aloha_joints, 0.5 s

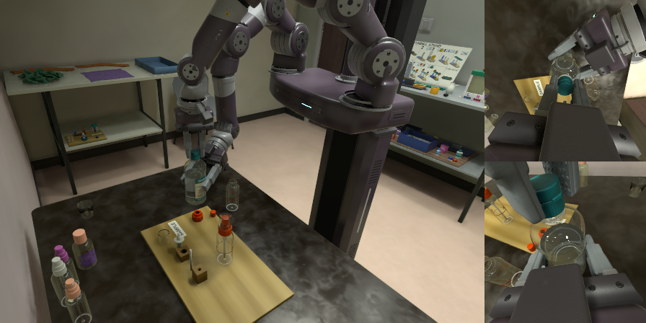R joints -17 53 57 77 -22 -71 -3, 472 23 64, 69 59 -42, 66 -76 1, 62. L joints -22 42 17 87 1 33 -76, 470 22 161, 0 -1 -100, -99 14 0, 26. Torso joints 726. Base. Camera 673 730 537, -39 -79 -48, -91 42 4
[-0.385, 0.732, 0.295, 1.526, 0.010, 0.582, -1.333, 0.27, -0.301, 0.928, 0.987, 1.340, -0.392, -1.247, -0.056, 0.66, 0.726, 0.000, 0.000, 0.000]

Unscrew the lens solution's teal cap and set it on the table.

[-0.387, 0.722, 0.305, 1.520, -0.004, 0.588, -0.235, 0.01, -0.299, 0.931, 0.987, 1.338, -0.394, -1.247, -0.055, 0.61, 0.726, 0.000, 0.000, 0.000]
